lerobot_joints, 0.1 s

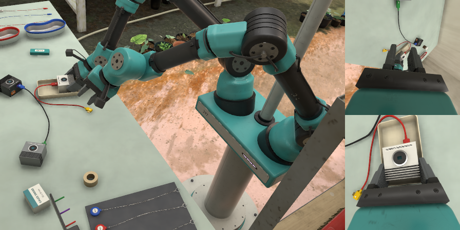R joints 24 37 112 8 -26 151, 616 -516 32, 73 -17 -66, -23 -97 0, 70. L joints -38 48 97 -65 16 -42, 663 -214 228, 50 -37 -78, 53 -58 62, 30. Camera 957 539 956, -48 -54 -70, -83 54 15
{"right_j1.pos": 23.5, "right_j2.pos": 37.2, "right_j3.pos": 112.2, "right_j4.pos": 8.3, "right_j5.pos": -25.8, "right_j6.pos": 151.4, "right_grip.pos": 74, "left_j1.pos": -37.9, "left_j2.pos": 48.2, "left_j3.pos": 97.4, "left_j4.pos": -64.5, "left_j5.pos": 15.6, "left_j6.pos": -42.4, "left_grip.pos": 32}

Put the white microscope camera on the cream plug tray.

{"right_j1.pos": 23.6, "right_j2.pos": 37.3, "right_j3.pos": 112.2, "right_j4.pos": 8.2, "right_j5.pos": -25.8, "right_j6.pos": 151.4, "right_grip.pos": 85, "left_j1.pos": -37.9, "left_j2.pos": 48.2, "left_j3.pos": 97.4, "left_j4.pos": -64.5, "left_j5.pos": 15.6, "left_j6.pos": -42.4, "left_grip.pos": 32}
